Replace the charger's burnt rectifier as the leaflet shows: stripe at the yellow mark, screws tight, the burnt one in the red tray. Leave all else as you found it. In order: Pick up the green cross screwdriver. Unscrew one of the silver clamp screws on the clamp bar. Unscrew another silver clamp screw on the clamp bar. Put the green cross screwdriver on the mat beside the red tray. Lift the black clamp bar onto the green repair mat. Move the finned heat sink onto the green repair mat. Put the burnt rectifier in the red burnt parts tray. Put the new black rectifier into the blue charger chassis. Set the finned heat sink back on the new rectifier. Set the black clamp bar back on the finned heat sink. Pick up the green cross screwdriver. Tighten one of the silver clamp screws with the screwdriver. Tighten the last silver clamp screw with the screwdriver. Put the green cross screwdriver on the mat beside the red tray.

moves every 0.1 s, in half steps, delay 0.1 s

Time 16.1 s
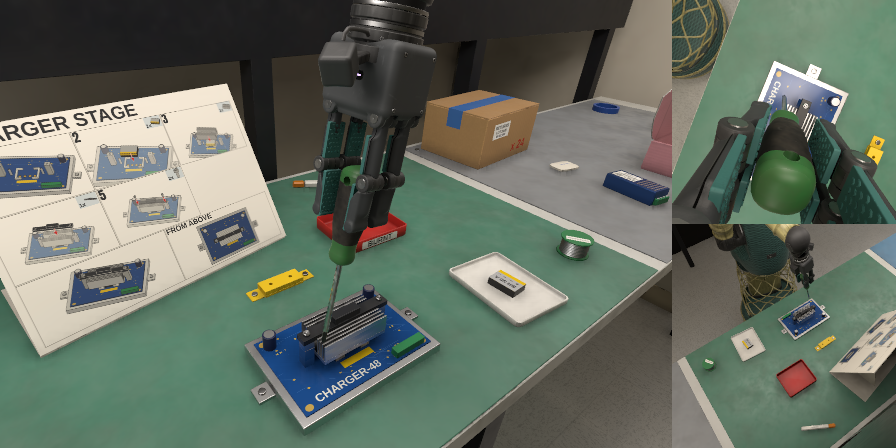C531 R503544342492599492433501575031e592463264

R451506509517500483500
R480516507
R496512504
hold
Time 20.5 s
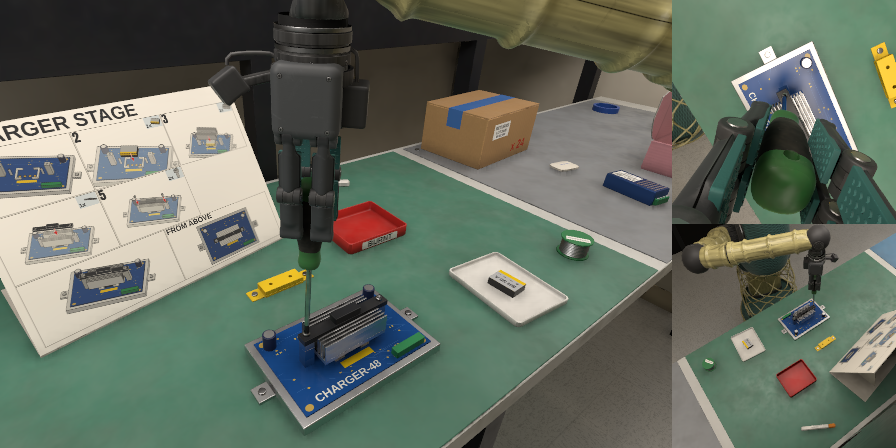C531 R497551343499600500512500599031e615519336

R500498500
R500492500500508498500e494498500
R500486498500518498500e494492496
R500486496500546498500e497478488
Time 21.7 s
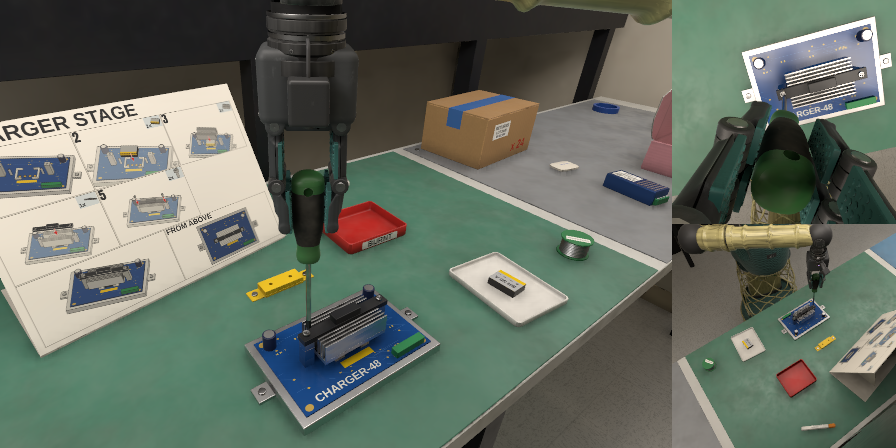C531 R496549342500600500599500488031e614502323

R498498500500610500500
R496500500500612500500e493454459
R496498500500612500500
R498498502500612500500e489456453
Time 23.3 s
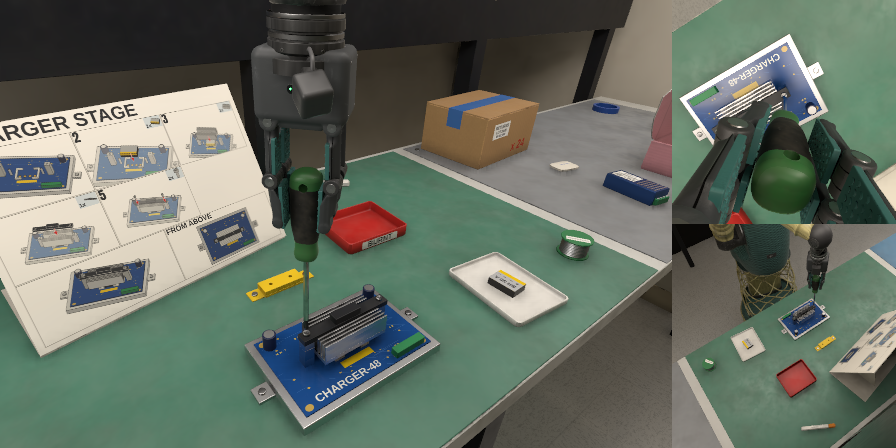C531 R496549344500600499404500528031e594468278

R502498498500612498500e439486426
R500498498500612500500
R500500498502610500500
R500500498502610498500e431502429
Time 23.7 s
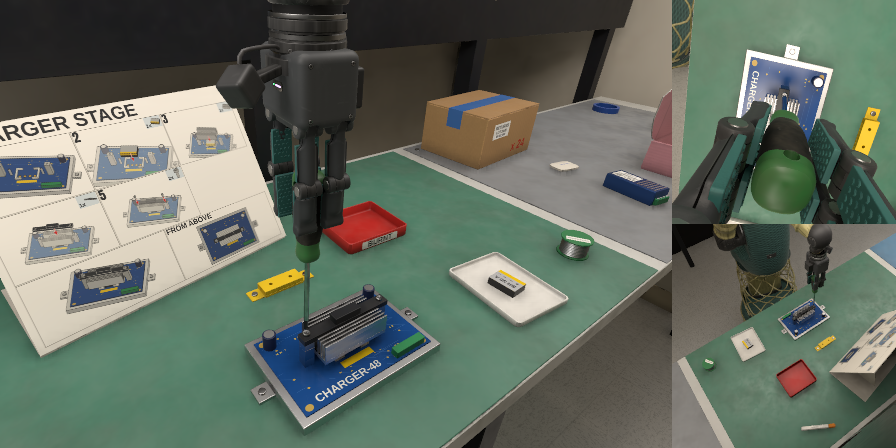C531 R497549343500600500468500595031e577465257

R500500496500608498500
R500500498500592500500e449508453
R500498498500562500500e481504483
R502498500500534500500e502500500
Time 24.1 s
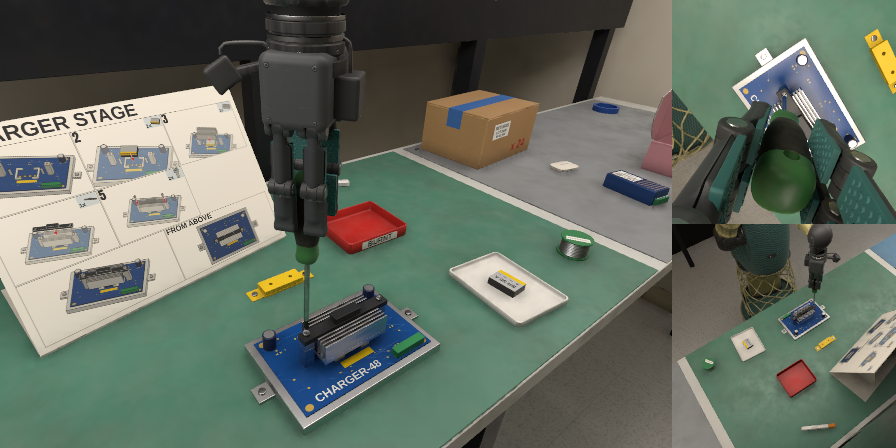C531 R496549343500600500530500595031e567466249

hold
hold
R498500498500500500500
hold
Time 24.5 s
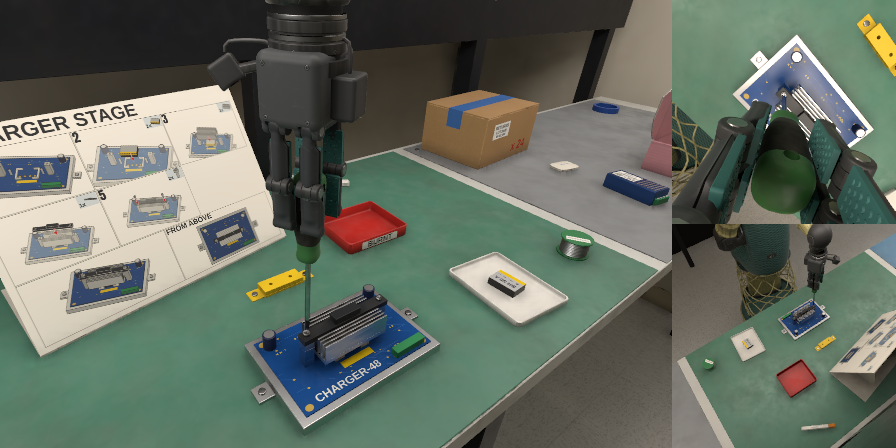C531 R497549343500600500539500592031e567466249

hold
R500500498e513496511
R498502498e521496517
R500504500e519498517
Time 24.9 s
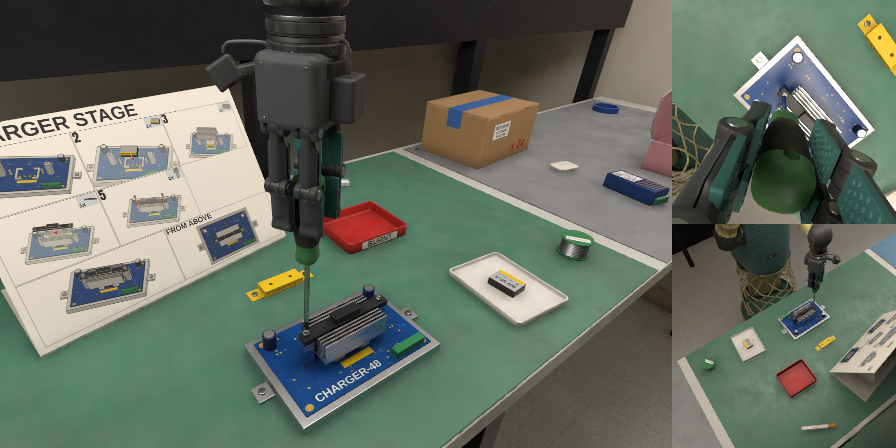C531 R496549342500600500539500592031e570465250

R500508500500490500500e521498519
R500510500500470500500
R500508500500442500500
R500504502500412502500
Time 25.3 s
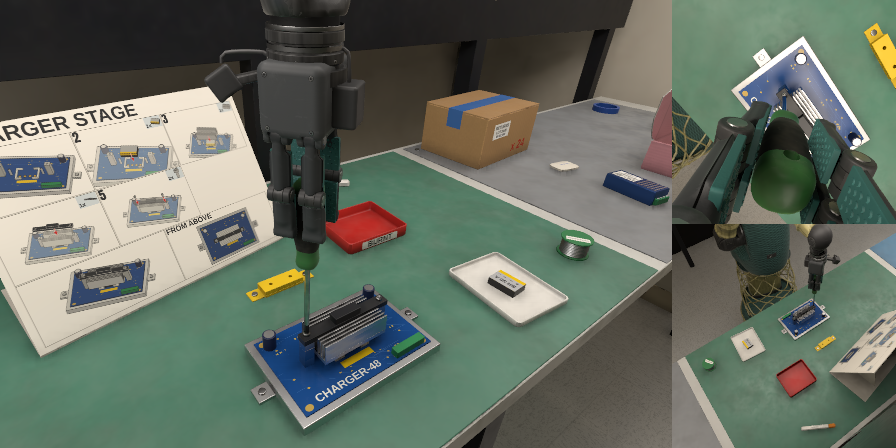C531 R496551343501600501517499599031e575465256

R500502502498392502500e571502575
R500502504498386502500
R500502502498386502500e571516585
R498502502498386502500
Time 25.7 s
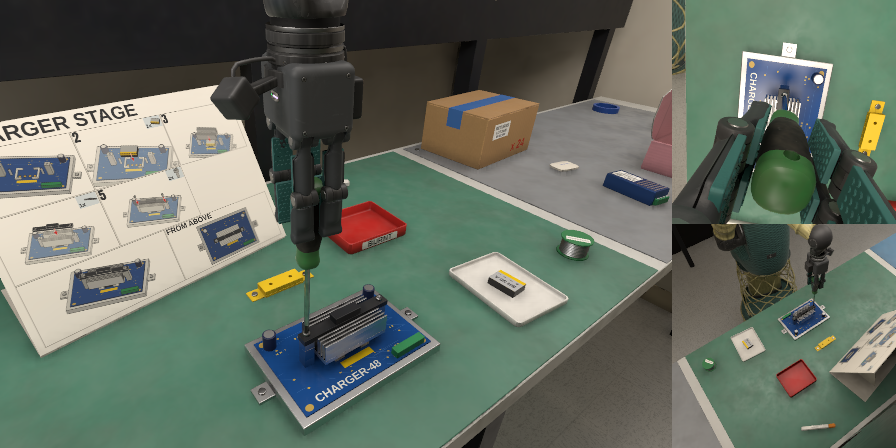C531 R496551343501600501446500584031e586465267

R498502500498386502500e561526584
R498502500498388502500
R498502500498386502500e551536582
R498502500498386500500
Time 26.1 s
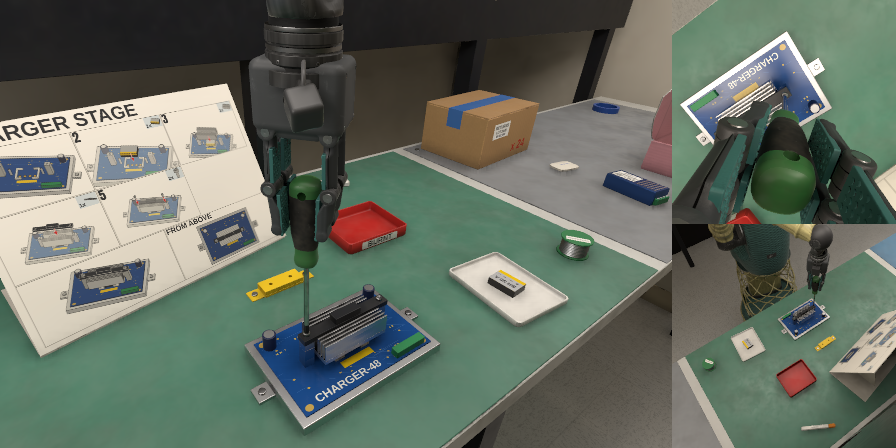C531 R496551343500600501400500503031e601472288

R498502500498386500500e541546577
R498502498498386500500
R500502498498392500500
R500502498498402500500
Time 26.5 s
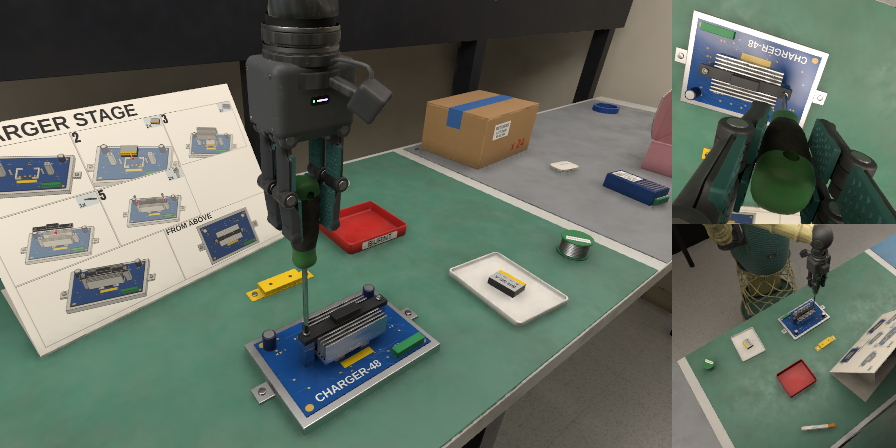C531 R495551343500600501432501427031e608481302

R500502498498410500500
R500502498498404500500
R500502498498392498500
R500502498500388500500e513546551
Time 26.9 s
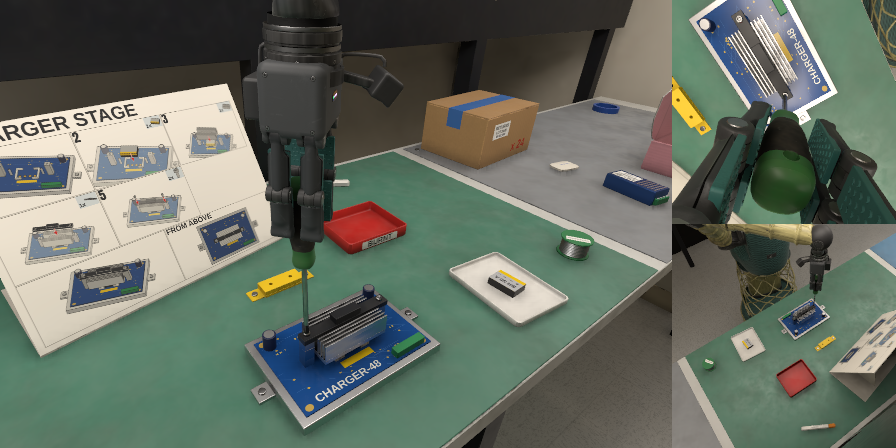C531 R495551343499600500490500401031e611487309

R500502496500386500500
R502502498500388500500e511550547
R502502498500390500500
R502502498500390500500e505548542
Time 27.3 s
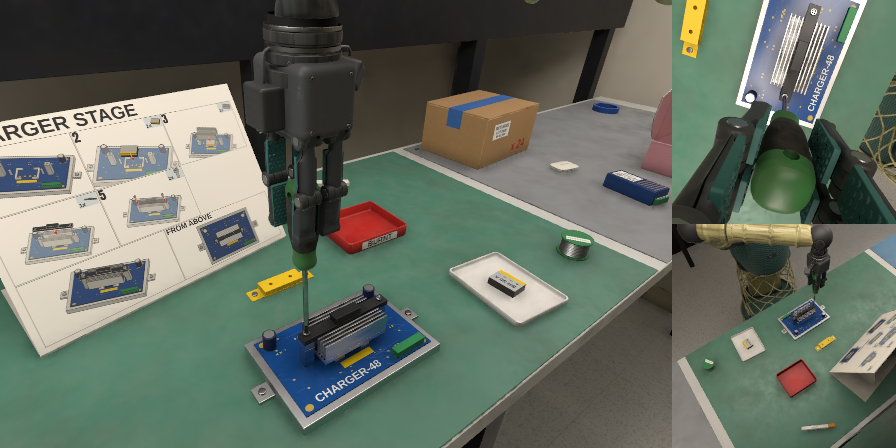C531 R495551343500600500576500435031e614499321

R502502498500392500500
R502502498500392500500e500544536
R502502498500392500500
R502502500498392500500e498546532
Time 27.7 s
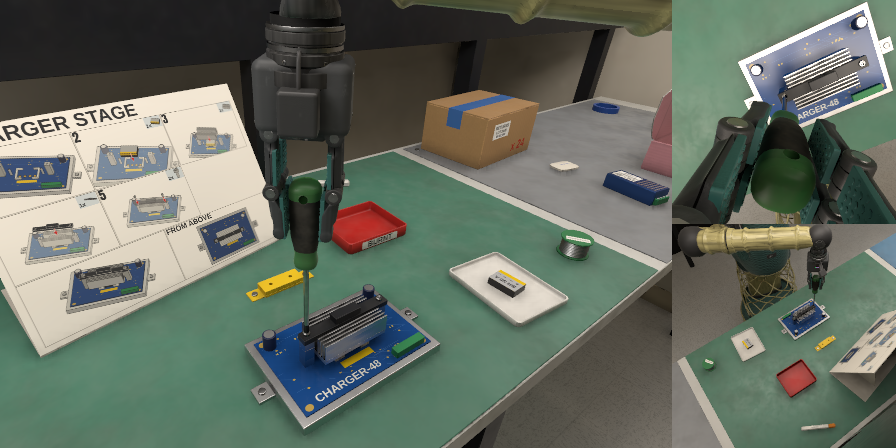C531 R496551342499600501599500512031e615508328

R502502500500392500500
R502502500500392498500e494542528
R500502500500394498500
R500502502500408498500e493536522
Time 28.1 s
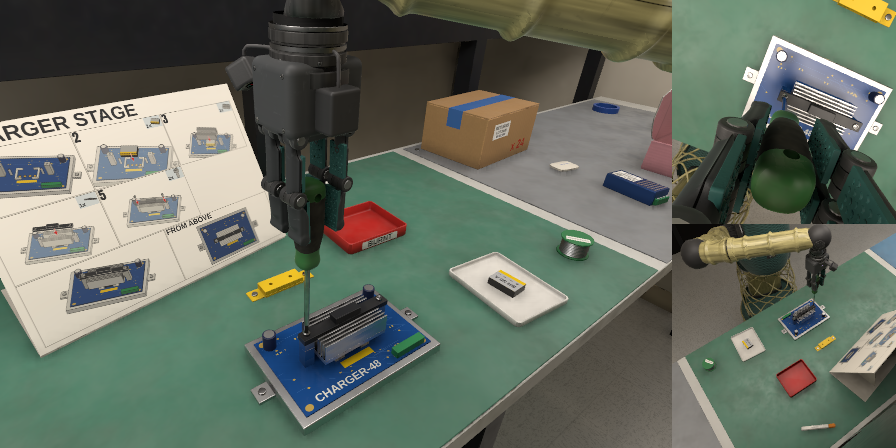C531 R496551342499600501567500574031e614515333

R502502500500436500500
R502502500500464500500
R500502500500484500500
R498502500500496498500
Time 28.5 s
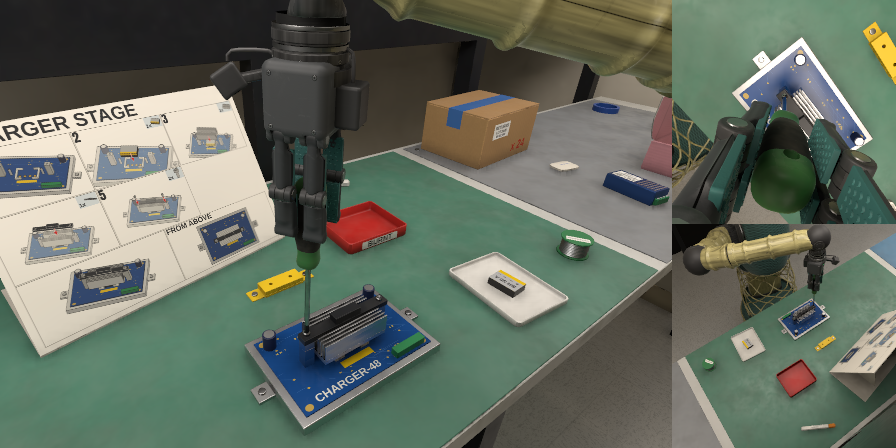C531 R496551343499600500531500595031e614521336

hold
R500502498
R500500498
R500498500
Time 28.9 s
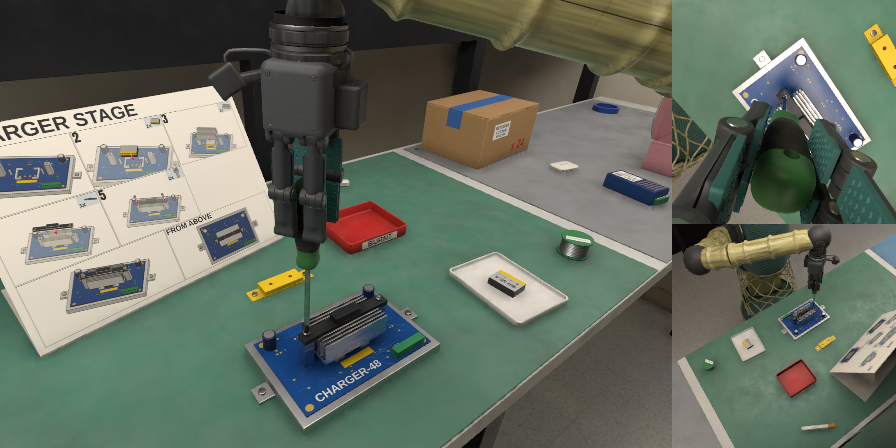C531 R496551343499600500530500595031e614521336

R500492500500504498500
R500486498500512498500
R500484498500534498500e499484490
R498488498500568500500e501476486
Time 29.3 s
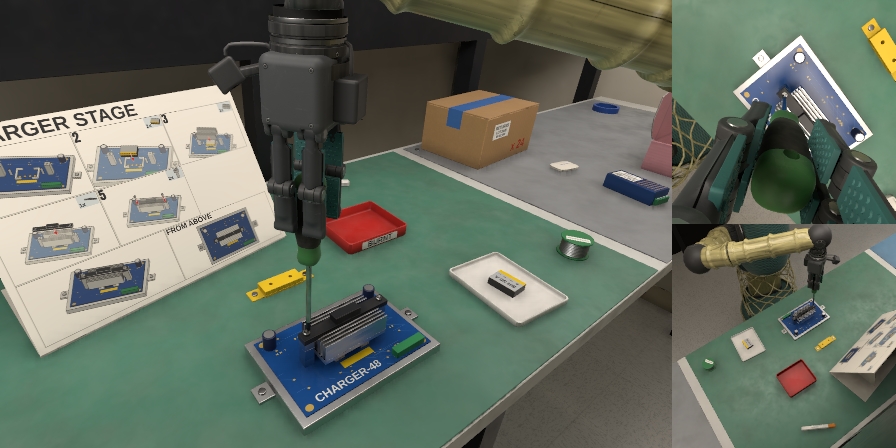C531 R496549343500600500537500593031e613519336

R498494500500594500500e505466480
R498498498500604500500
R498498498500606500500e506460472
R498498498500606500500
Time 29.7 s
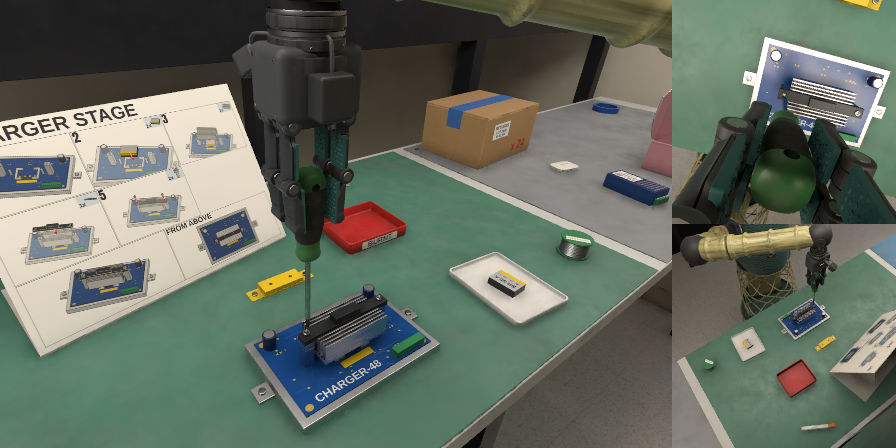C531 R496548342500600500593500537031e614510330

R498500500500606500500e502462472
R498498500500606500500
R500498500500608500500e500460468
R500498500500610500500
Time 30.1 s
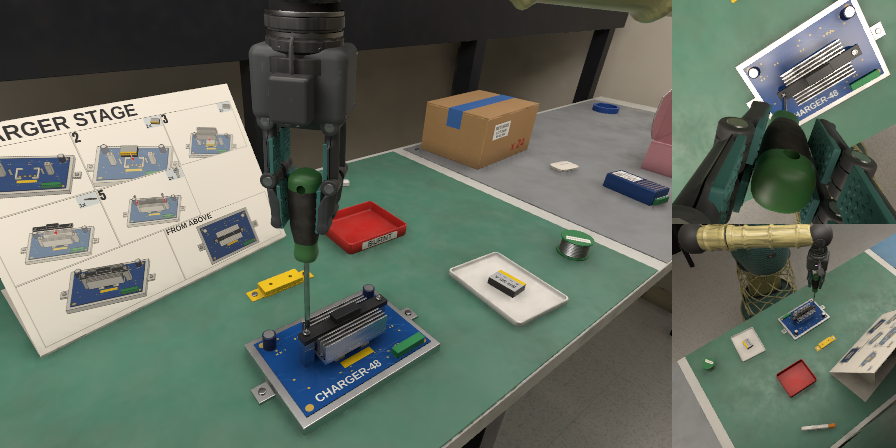C531 R496548343500600500595500468031e614504325

R498498500500610500500e497456462
R498498500500612500500
R500498500500612500500e491454455
R500498500500612500500
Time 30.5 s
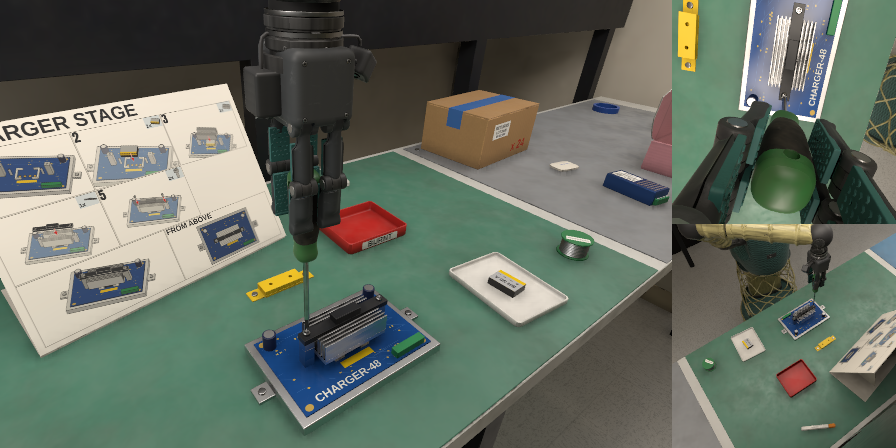C531 R496548343500600500528500404031e613491314

R500498500500612500500e485456451
R500498500500612500500
R500498500500612500500e479456447
R500498500500612500500
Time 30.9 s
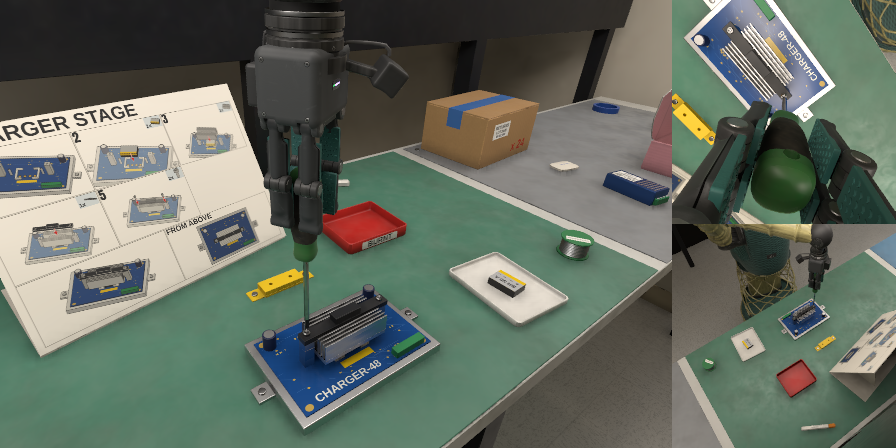C531 R496548343500600500456500410031e610484306

R500498498500612500500e472458440
R500498498500612500500
R500498500500612500500
R500498500500612500500e458464433
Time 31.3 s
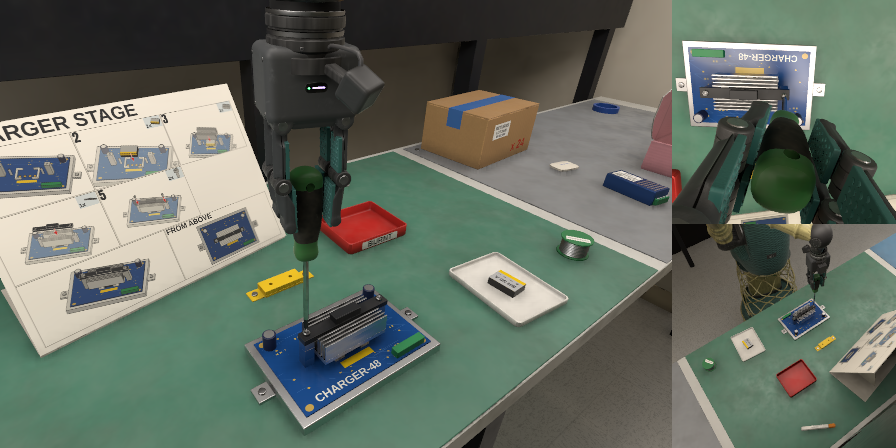C531 R496548343500600500401500485031e602473288

R500500498500612500500
R502500498500612500500e451472429
R500498498500612500500
R498498498500612500500e441482428
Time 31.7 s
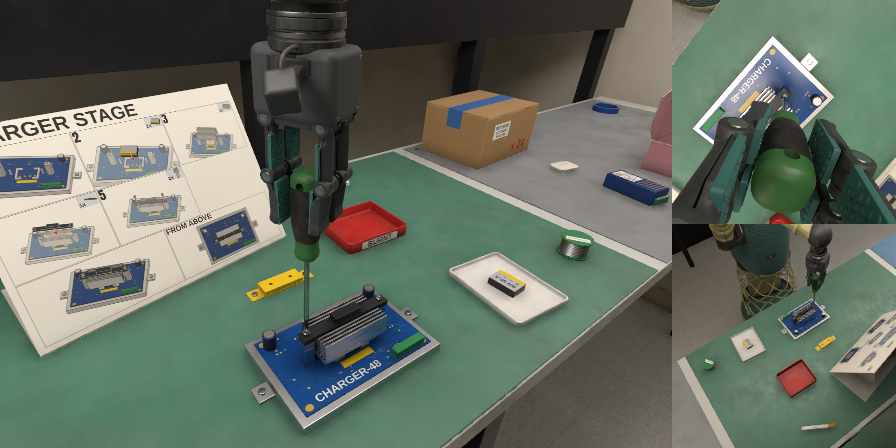C531 R496548343500600500424500565031e591466273

R498500500500612500500
R500500500500612500500
R500498498500612498500e431498429
R500498496500610498500
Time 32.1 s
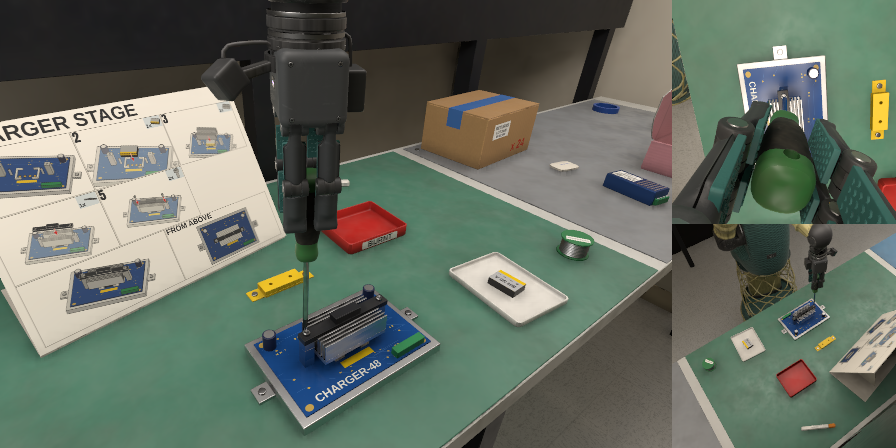C531 R496548343500600500499500600031e577465257

R500500498500600500500
R500500500502572500500
R500500500500544500500
R500500500500520500500
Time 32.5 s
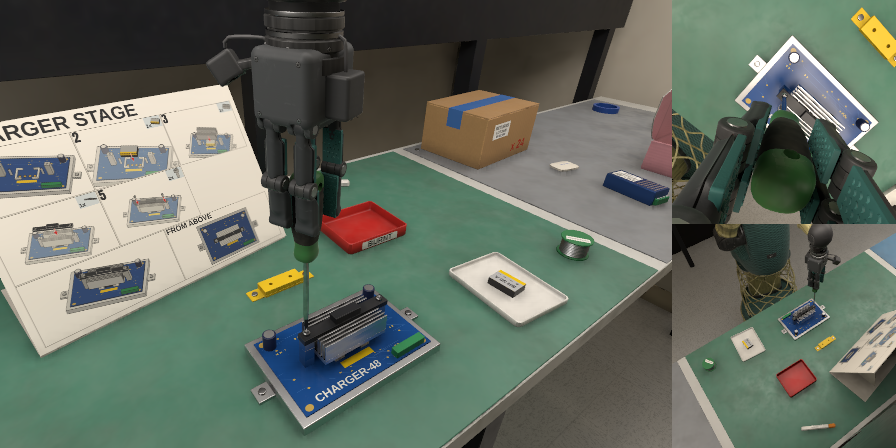C531 R496548342500600500553500585031e566466247

hold
hold
R500498500500500500500
R500502500
R500504498
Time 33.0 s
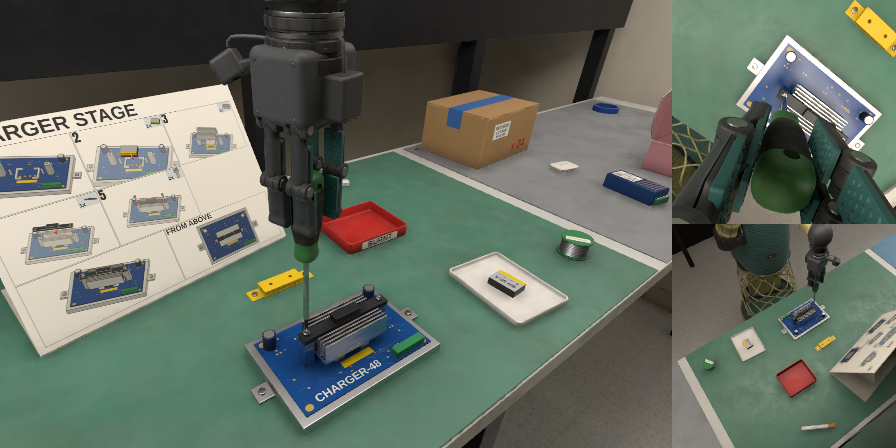C531 R496548343500600500555500583031e565466247

R500506498e504500506
R500506500500496500500
R500510500500478500500
R500510500500456500500
